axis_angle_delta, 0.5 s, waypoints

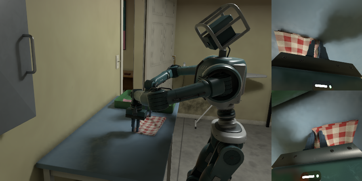R 442 -129 16, 2 0 -100, -100 9 -2, 16. L 470 127 16, 3 0 -100, 99 -10 3, 15. Base. Camera 189 1324 561, 22 -94 -25, -97 -23 2

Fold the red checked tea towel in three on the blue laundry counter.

right position: -0.9 0.1 -0.3; rotation: -0.09 -1.00 0.00 9.5; gripper: 0.6
left position: -0.8 0.1 -0.2; rotation: -0.09 -1.00 -0.01 9.5; gripper: 0.5
